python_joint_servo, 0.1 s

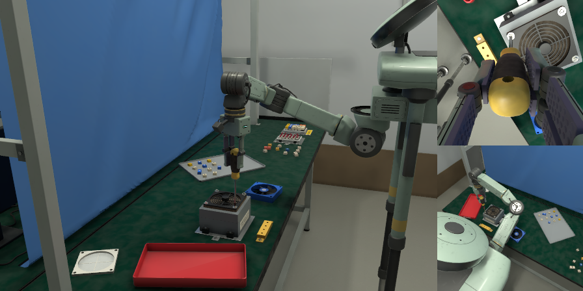R joints 8 108 -73 90 -71 106 24, 616 324 265, 0 0 -100, 89 -45 0, 30. Torso joints 606. Base. Camera 257 1463 712, 32 -89 -31, -94 -33 -2
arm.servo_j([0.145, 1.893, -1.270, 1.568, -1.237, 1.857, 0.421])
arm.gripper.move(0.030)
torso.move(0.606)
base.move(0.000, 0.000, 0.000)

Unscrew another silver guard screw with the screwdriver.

arm.servo_j([0.149, 1.893, -1.268, 1.572, -1.236, 1.856, -0.110])
arm.gripper.move(0.021)
torso.move(0.604)
